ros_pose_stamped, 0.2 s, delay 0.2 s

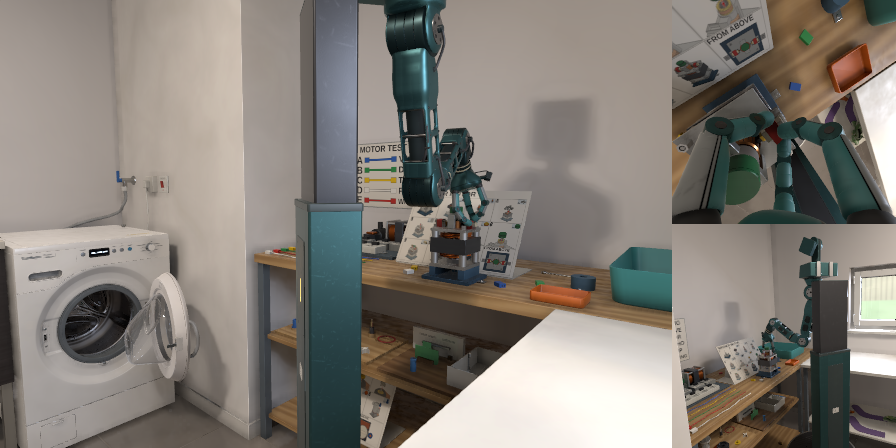R 367 219 184, 20 -23 -95, -39 -91 14, 13, tips 0 -22 151, 0 0 142, -19 11 151. Base. Camera -283 -900 296, 20 97 -10, 98 -20 0
pose: {position: {x: 0.3671, y: 0.2193, z: 0.1836}, orientation: {x: 0.969, y: -0.191, z: 0.123, w: 0.095}}
gripper: {position: 0.0135}
thumb: {thumb_x: 0.0000, thumb_y: -0.0225, thumb_z: 0.1513}
index: {index_x: 0.0005, index_y: 0.0003, index_z: 0.1421}
middle: {middle_x: -0.0191, middle_y: 0.0110, middle_z: 0.1509}
base: {forward: 0.0000, left: 0.0000, turn_left: 0.000}

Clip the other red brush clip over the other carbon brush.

pose: {position: {x: 0.3669, y: 0.2193, z: 0.1858}, orientation: {x: 0.969, y: -0.190, z: 0.118, w: 0.101}}
gripper: {position: 0.0002}
thumb: {thumb_x: 0.0000, thumb_y: 0.0029, thumb_z: 0.1387}
index: {index_x: -0.0099, index_y: -0.0058, index_z: 0.1342}
middle: {middle_x: 0.0109, middle_y: -0.0090, middle_z: 0.1309}
base: {forward: 0.0000, left: 0.0000, turn_left: 0.001}
